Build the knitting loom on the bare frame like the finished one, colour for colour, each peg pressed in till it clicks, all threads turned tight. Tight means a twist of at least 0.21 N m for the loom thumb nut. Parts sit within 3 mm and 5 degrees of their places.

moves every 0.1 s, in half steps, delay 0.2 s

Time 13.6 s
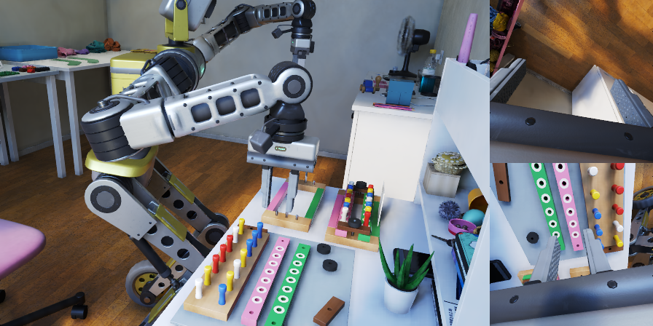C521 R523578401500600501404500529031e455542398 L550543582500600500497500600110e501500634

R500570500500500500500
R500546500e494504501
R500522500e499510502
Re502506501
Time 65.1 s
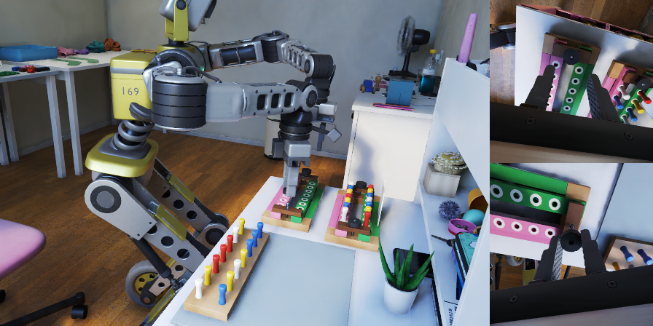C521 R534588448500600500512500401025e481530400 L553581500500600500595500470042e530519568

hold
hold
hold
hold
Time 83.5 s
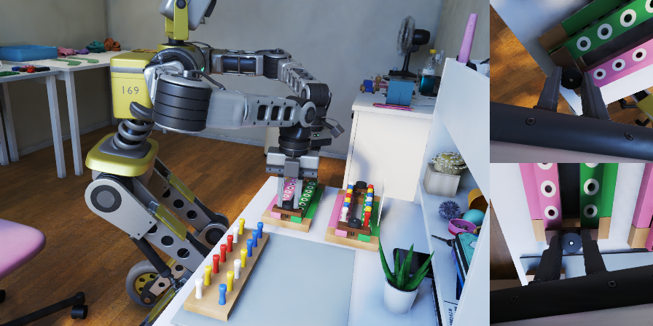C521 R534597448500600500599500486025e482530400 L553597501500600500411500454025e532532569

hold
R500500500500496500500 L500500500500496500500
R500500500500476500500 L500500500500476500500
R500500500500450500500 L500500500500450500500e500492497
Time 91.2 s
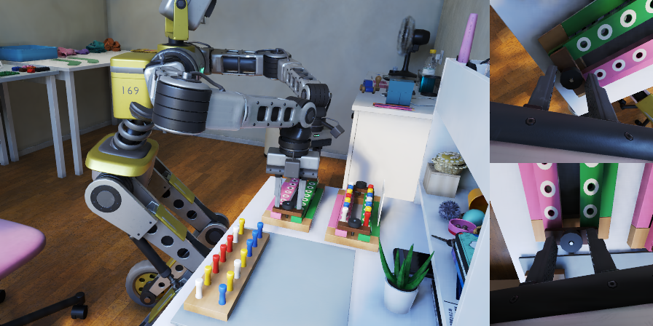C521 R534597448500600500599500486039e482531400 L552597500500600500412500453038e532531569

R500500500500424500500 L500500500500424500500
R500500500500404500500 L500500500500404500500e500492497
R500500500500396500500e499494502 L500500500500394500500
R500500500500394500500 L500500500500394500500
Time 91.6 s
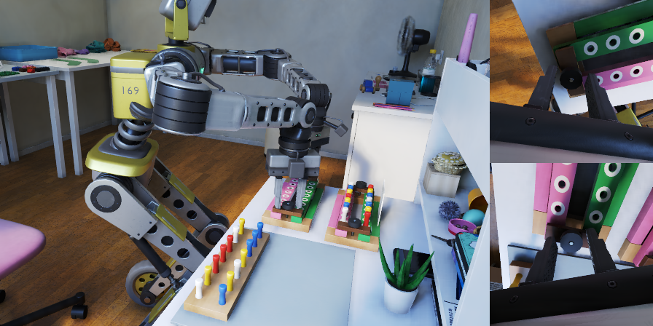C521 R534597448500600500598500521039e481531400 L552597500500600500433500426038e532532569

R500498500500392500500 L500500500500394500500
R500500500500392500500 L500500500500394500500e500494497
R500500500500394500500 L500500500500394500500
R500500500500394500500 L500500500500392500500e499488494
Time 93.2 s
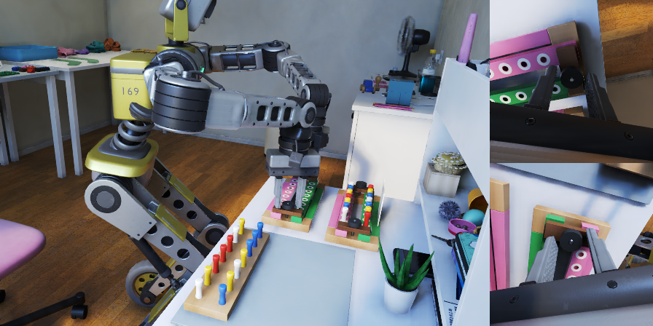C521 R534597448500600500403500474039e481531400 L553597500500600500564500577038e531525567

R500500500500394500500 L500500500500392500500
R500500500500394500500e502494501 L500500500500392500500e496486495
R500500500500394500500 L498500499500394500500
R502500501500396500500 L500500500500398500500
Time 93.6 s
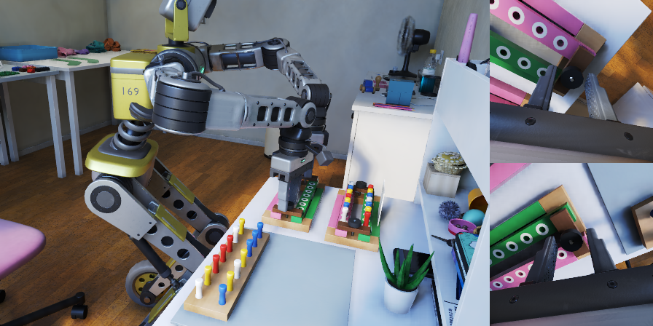C521 R534597448500600500451500413039e481531400 L553597500500600500489500599038e530523566

R500500500500412500500 L502500501500414500500e496486495
R500500500500434500500 L500498500500434500500
R500500500500464500500 L500500500500464500500
L500502500500488500500
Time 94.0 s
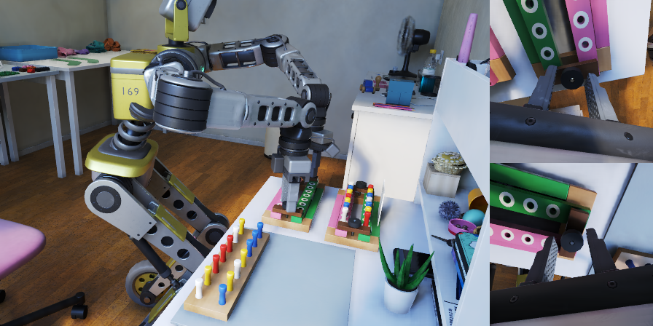C521 R534597448500600500523500403039e482530400 L553597500500600500425500566038e529520565

hold
R500500500500500500462 L498500499500502500462
hold
L500500500
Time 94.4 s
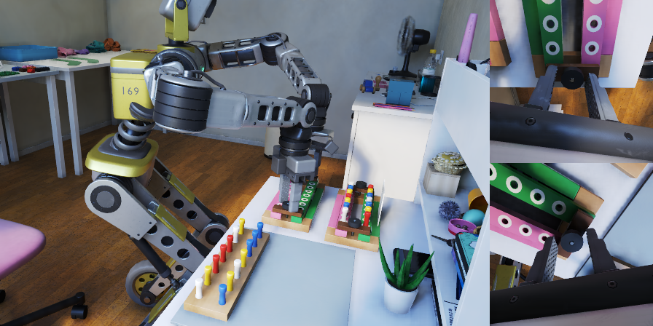C521 R534597448500600500538500407039e482530400 L553597500500600500415500553038e529519565

hold
R500500500500506500500 L500500500500504500500
R500500500500526500500 L500500500500524500500
R500502500500550500500 L500500500500550500500
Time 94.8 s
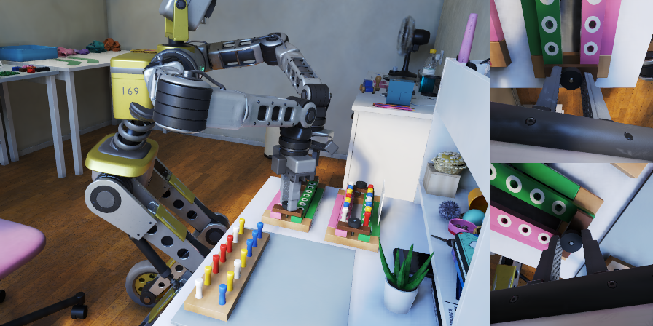C521 R534597448500600500538500408027e482530400 L553597500500600500415500553026e529519565

R500502500500576500500 L500500500500576500500e502508504
R500502500500596500500 L500500500500596500500
R499502502500604500500 L500500500500604500500
R499502502500606500500e500494500 L500500500500606500500e503510507
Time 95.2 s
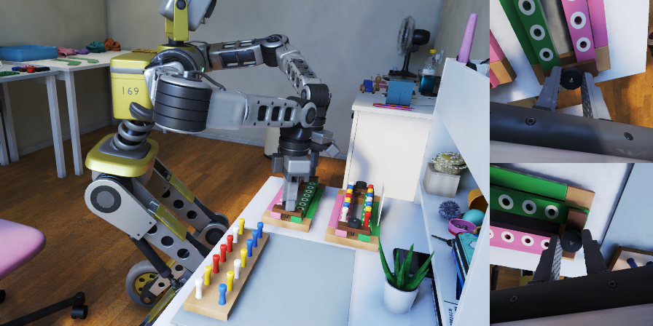C521 R534597448500600500504500400027e482531400 L552597500500600500439500579026e530520565

R499502502500608500500 L500500500500606500500
R499502502500608500500 L500500500500606500500
R499502502500606500500 L500500500500608500500e502510504
R499502502500606500500 L501500498500608500500
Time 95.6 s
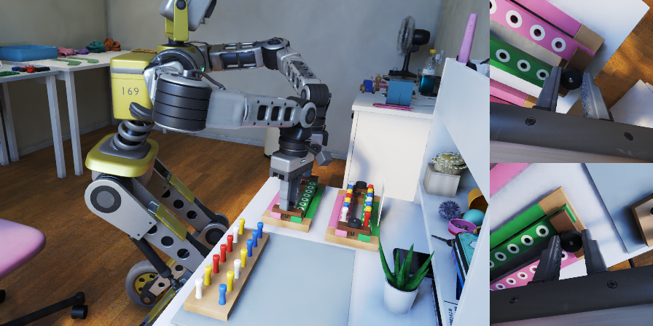C521 R534597448500600500432500427027e482530400 L553597501500600500513500599026e531523567

R499502502500608500500 L500500497500606500500
R499502502500608500500 L498500499500606500500e502508501
R500502503500606500500 L498500499500608500500
R500502503500606500500 L498500499500608500500
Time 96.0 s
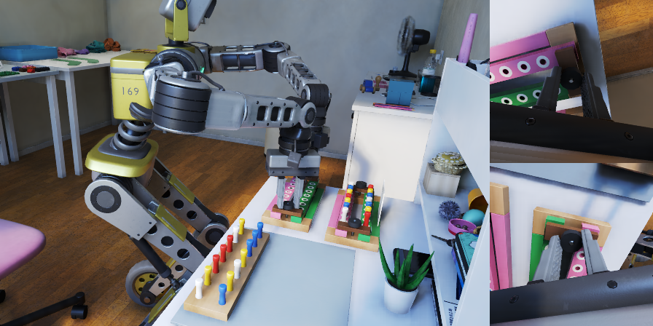C521 R534597447500600500400500498027e481531400 L553597501500600500580500560026e531526568

R502502501500606500500 L500500497500606500500e500506500
R502502501501608498500e499494502 L500500497500606500500
R502500501501608498500 L498500496500608500500
R502500501500606500500 L497500498500608500500
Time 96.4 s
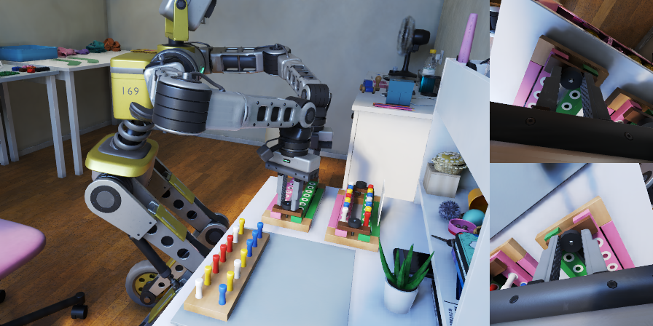C521 R534597448500600500429500570027e482531400 L553597501500600500599500485026e531528568

R502500501500606500500 L497500498500606500500e500504500
R502500501501606498500 L498500499500606500500
R502500501501608498500 L498500499500608500500
R502500501500608500500 L498500499500608500500e501506498
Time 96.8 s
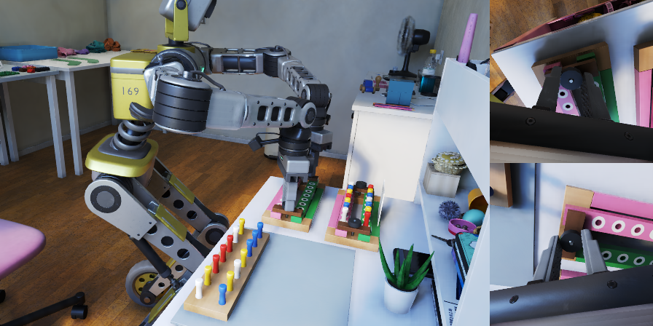C521 R534597448500600500501500600027e482531400 L553597501500600500558500419026e531529568

R500500500500606500500 L498500499500606500500
R500500500500606500500 L498500499500606500500e500500500
R500500500500608500500 L500500500500608500500
R500500500500604500500 L500500500500604500500
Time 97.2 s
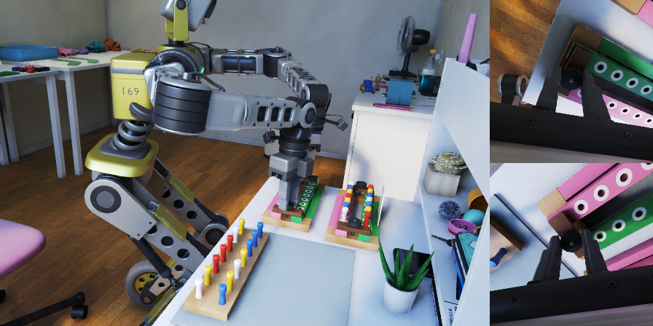C521 R534597448500600500572500569027e482531400 L553597501500600500482500402026e532531569

R500500500500586500500e500494500 L500500500500586500500e499506502
R500500500500564500500 L500500500500564500500
R500500500500536500500 L500500500500536500500
hold
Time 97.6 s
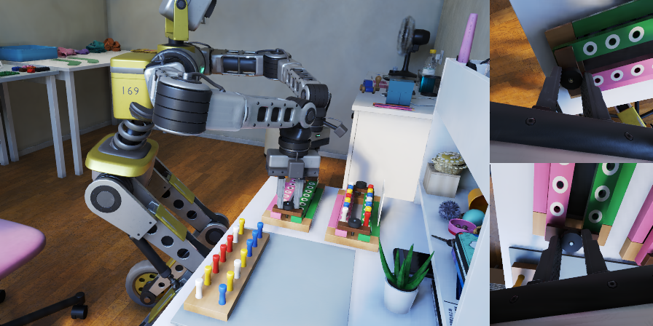C521 R534597448500600500600500503027e482531400 L552597500500600500420500439026e532532569

R500500500500502500500 L500500500500502500500
hold
R500500500500500500511 L500500500500500500512
hold
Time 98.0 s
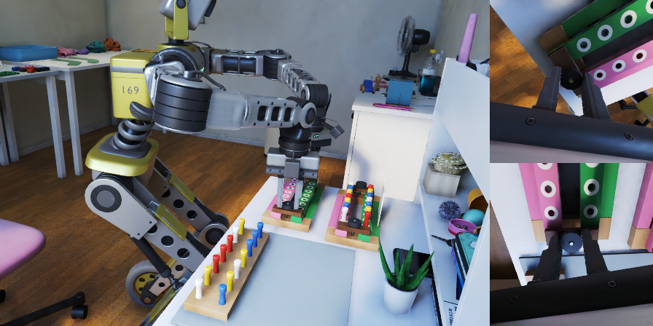C521 R534597448500600500599500487027e482531400 L552597500500600500412500453026e532532569

hold
hold
R500500500500496500500 L500500500500496500500
R500500500500476500500 L500500500500476500500
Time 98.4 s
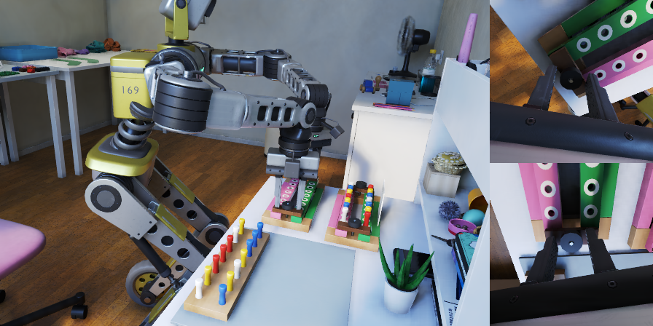C521 R534597448500600500599500487038e482531400 L552597500500600500412500453038e532532569

R500500500500450500500 L500500500500450500500e500494497
R500500500500424500500 L500500500500424500500
R500500500500408500500 L500498500500406500500
R500500500500400500500e500494500 L500498500500400500500e498492496
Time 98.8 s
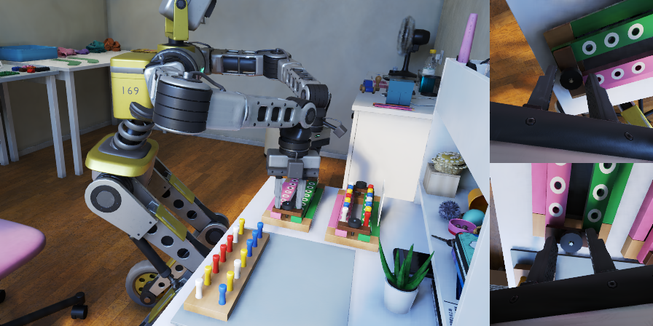C521 R534597448500600500599500513038e482531400 L553597500500600500427500432038e532531569

R500500500500398500500 L500500500500398500500
R500500500500396500500 L500500500500398500500
R500500500500396500500 L500500500500396500500e500494497
R500500500501398498500 L500500500500396500500
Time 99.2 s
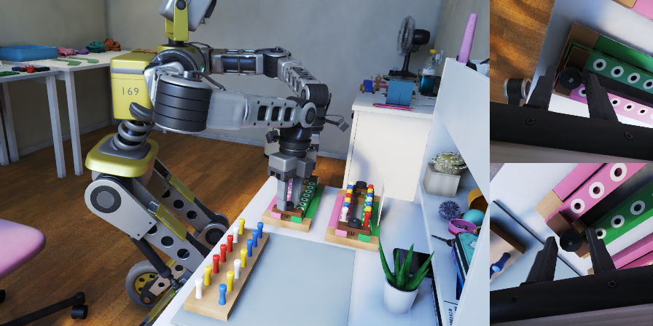C521 R534597448500600500564500577038e482531400 L552597500500600500493500400038e532530568

R500500500500398500500 L500500500500398500500e498490499
R500500500500396500500 L500502500499398502500
R500500500500396500500e499494502 L500500500500396500500
R500500500500398500500 L500498500500396500500
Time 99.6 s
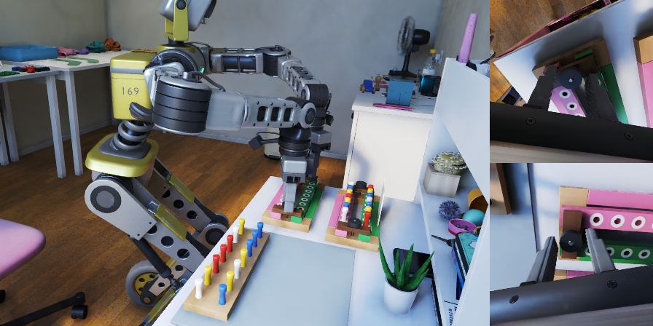C521 R534597448500600500492500600038e482531400 L553597500500600500564500423038e531529568

R500500500500398500500 L500500500500398500500e498488499
R500500500500396500500 L500500500500398500500
R500500500500400500500 L500500500500400500500
R500500500500416500500 L500500500500416500500
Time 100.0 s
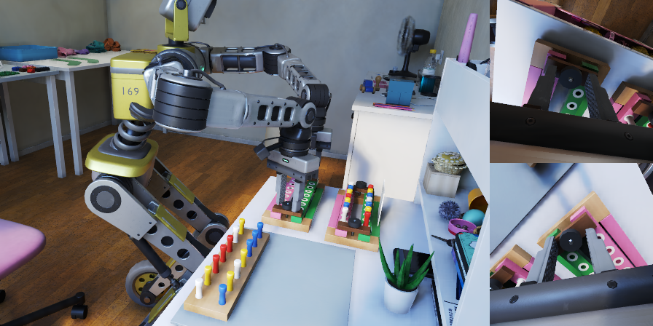C521 R534597448500600500425500566038e482530400 L553597500500600500600500490038e531528568

R500500500500436500500 L500500500500436500500e498492499
R500500500500464500500 L500500500500464500500
hold
hold
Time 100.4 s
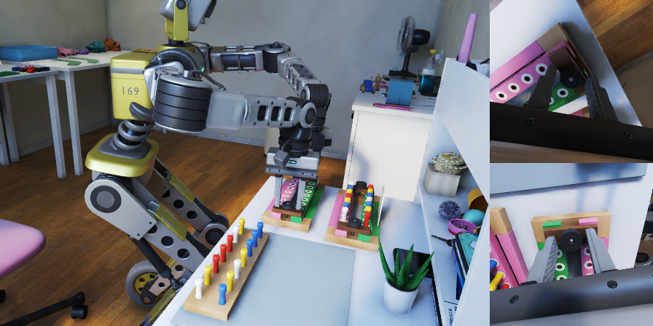C521 R534597448500600500401500515038e482530400 L552597500500600500589500545038e531526567

R500500500500500500463 L500500500500500500462
hold
hold
hold
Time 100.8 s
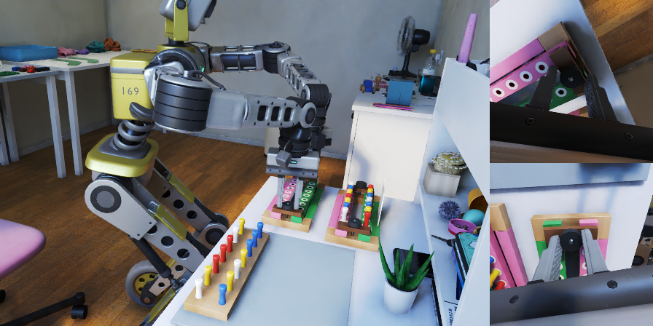C521 R534597448500600500401500513027e482530400 L553597500500600500588500547027e531526567

R500500500500504500500 L500500500500504500500
R500500500500526500500 L500500500500524500500
R500502500500550500500 L500502500500550500500
R500502500500574500500 L500502500500574500500e500506503
R498502499500592500500 L500502500500592500500
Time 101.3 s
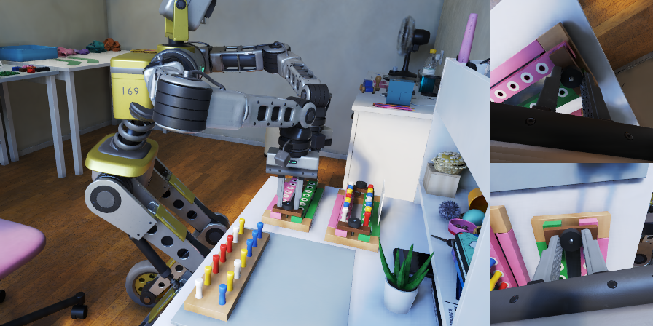C521 R534597448500600500402500521027e482530400 L552597500500600500591500540026e531526567

R498502499500600500500 L502502501500600500500
R498502499500600500500 L502502501500600500500e500504503
R498502499500600500500e499494502 L502502501500600500500
R498502499500600500500 L502502501500600500500
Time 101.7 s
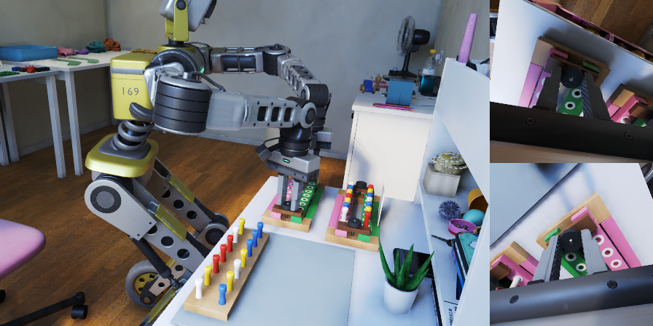C521 R535597448500600500434500575027e482531400 L552597500500600500597500478026e531528568

R500500500500600500500 L502500501500600500500
R499500502500602500500 L502500501500602500500e501504498
R500500500500602500500 L502500501500602500500
R500500500500602500500 L500500500501602498500
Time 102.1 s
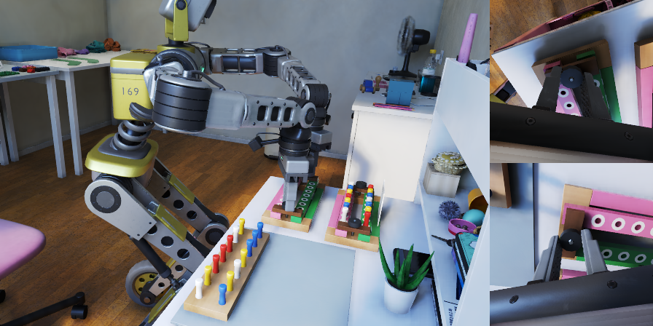C521 R535597448500600500502500600027e482531400 L552597500500600500556500417026e532530568

R500500500500602500500 L498500499500602500500
R500500500500598500500 L498500499500598500500e500502500
R500500500500584500500 L498500499500584500500
R502500501500566500500 L498500499500566500500
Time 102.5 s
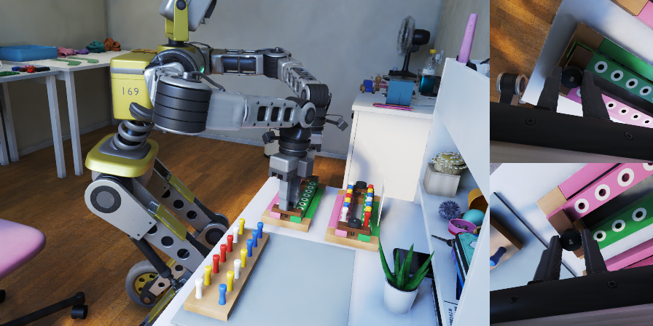C521 R534597448500600500571500571026e482531400 L553597501500600500484500401025e532531569

R502500501501538498500 L497500498500538500500
hold
hold
R504500501501520498500 L496500499499520502500
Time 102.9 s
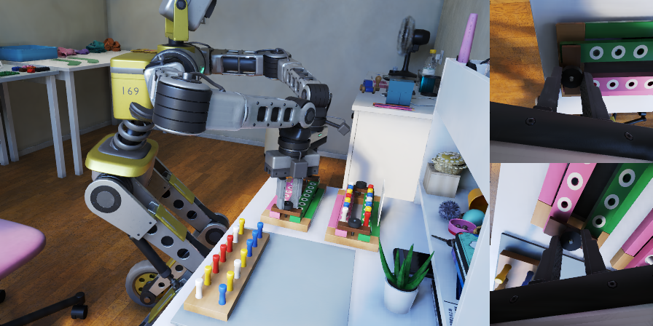C521 R534597448500600500595501532025e481531400 L553597501501600500442500419025e532531569

R504500501501536498500 L496500499499538502500
R504500501501542498500 L494500498502544501500
R504500501501540498500 L494500498502542501500e498496499
R504500501501528498500e500492503 L494500498499528502500
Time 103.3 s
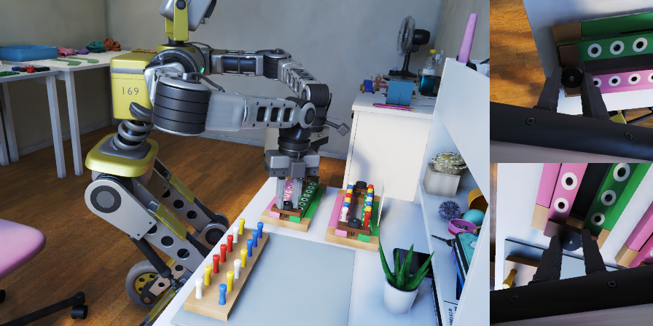C521 R534597448499600500598501520025e481531400 L553597501501600500432500427025e532532569

hold
hold
L494500498502506501500
hold
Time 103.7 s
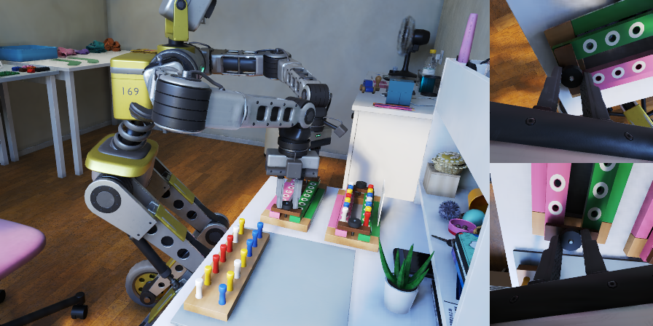C521 R534597448499600500600501502025e481530400 L553597501501600500420500439025e532531569

hold
R504500501498504499514 L494500498499504502514
hold
R504500501501502498500 L497500498
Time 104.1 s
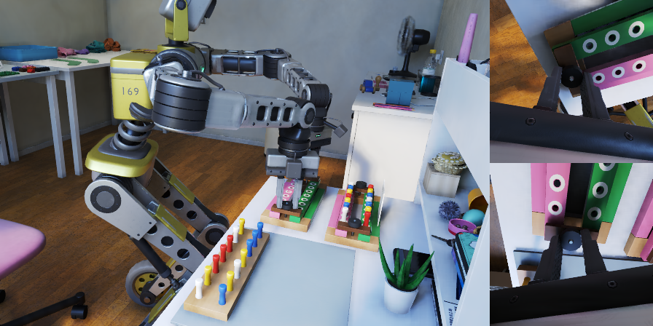C521 R534597448499600500600501502025e481530400 L553597501501600500420501440025e532531569

hold
R498496499 L500496500
R497476498500498500500 L500478500
R493458493500492500500 L500454500
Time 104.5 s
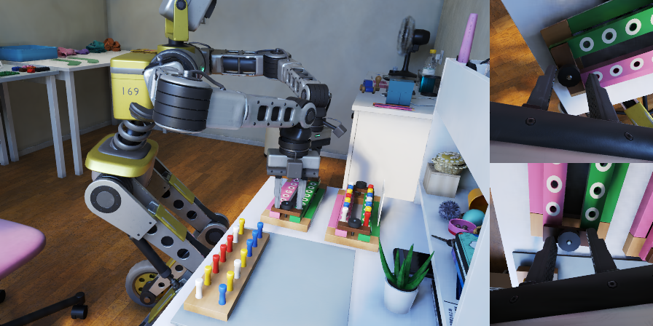C521 R534597448500600500600500500039e482530400 L553597500500600499419500441039e532531569

R484464481500480500500 L500428500
R476482468500470500486 L501412506e497450505
R469494464500466500500 L500410524
R468498463500464500500 L498422548
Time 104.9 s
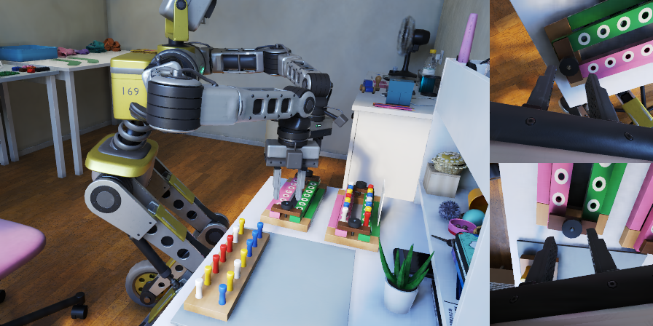C521 R533591446500600500600500508039e478531399 L552588500500600499419500442039e532527570

R468502463499464502500 L497448574502500501500
R469502461500464500500 L497472591
R471502462500464500500 L497486598e493488593
R469502464498464499500 L497488598e486486593
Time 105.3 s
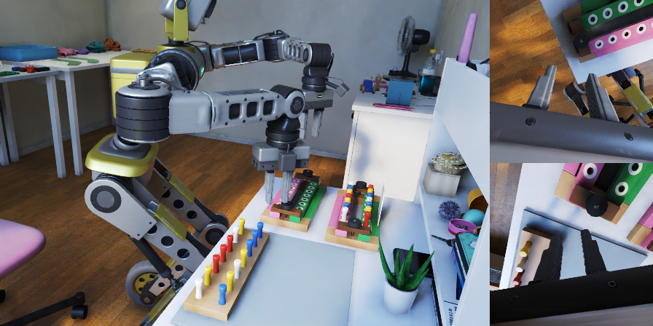C521 R526590438500600500594500533025e466535397 L552572510500600500419500442039e531518579

R469502464498464499500 L497490598
R468500463499462502500 L498490599
R468502463499462502500 L497490601
R471502462500464500500 L497490598e466502583
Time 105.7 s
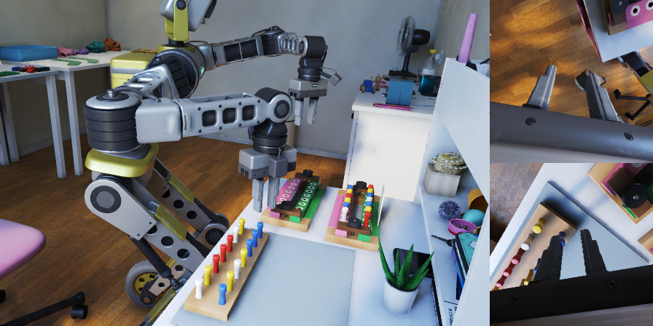C521 R519591429501600500582499558025e454539398 L552569531500600500419500441039e529516600

R469502464500464500500e455522512 L497492588e464498572
R468502463500464500500 L497492577e466498559
R469502461500464500500 L498496558
R471500462499464502500 L500500539
